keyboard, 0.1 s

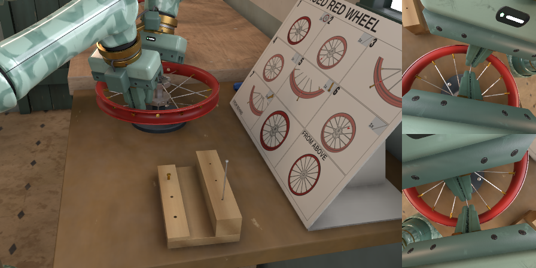R -107 331 666, 11 94 33, 95 0 -31, 3. L -95 326 701, -16 91 -38, -95 -4 30, 0. Base. Camera 406, 2 50 87, 100 -3 0

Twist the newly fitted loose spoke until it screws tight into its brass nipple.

R> x3 L> k2 e1 l6 x1
